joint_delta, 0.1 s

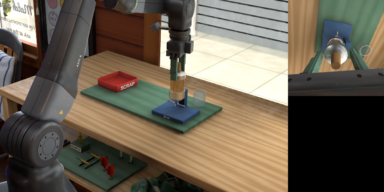R joints -26 40 63 0 77 78, 611 198 167, 0 0 -100, 78 62 0, 65. Torso joints 437. Base. Camera -195 -1047 754, 44 80 -41, 88 -47 1

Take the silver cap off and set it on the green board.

R500501498499501670460
